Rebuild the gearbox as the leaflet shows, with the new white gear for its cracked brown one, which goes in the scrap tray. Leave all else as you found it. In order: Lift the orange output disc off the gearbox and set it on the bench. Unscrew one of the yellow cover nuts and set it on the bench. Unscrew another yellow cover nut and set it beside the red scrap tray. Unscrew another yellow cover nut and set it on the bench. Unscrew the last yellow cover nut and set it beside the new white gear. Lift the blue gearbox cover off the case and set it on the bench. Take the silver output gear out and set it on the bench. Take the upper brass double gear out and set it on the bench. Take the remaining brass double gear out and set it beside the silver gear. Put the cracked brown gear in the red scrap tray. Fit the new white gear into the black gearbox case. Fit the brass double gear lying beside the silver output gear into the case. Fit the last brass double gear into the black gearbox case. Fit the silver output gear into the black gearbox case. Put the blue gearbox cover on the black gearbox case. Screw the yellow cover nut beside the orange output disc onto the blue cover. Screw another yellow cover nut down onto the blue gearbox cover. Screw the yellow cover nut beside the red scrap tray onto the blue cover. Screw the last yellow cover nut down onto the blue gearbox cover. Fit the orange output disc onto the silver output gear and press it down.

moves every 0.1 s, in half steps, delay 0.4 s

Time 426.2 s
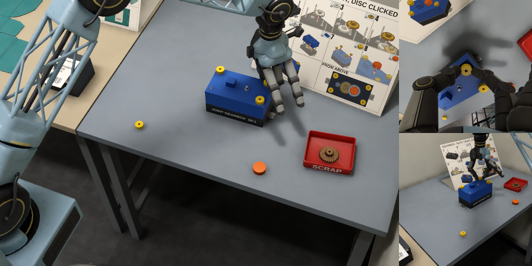C553 R529792510500600500525500403019t500479676i530626656m500522677r470626656e438666466

R498498500500594500500
R496498499500592500500
R496498499500576500500
R496498499500540500500
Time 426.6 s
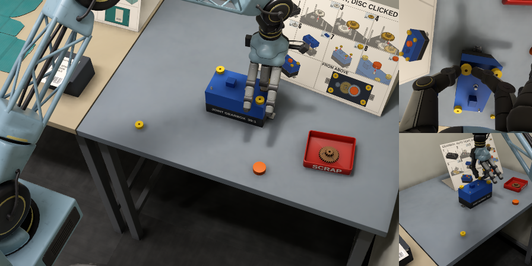C553 R529792510500600500464500407019t500479676i530626656m500522677r470626656e435668471

R496498499500512502500
hold
R496500499500498500500
hold
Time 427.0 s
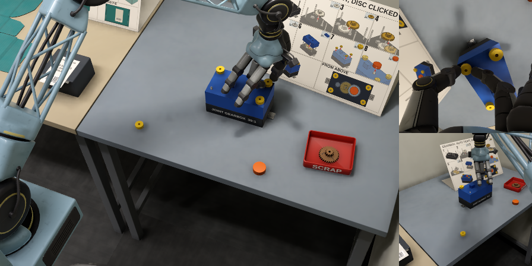C553 R529792510500600500413501451019t500479676i530626656m500522677r470626656e430672477

hold
R496498499500512500500t500501500m500495499
R494498499500524500500t500500499m500499500e488510516
R496498501500524502500t500499500m500501500e482520525
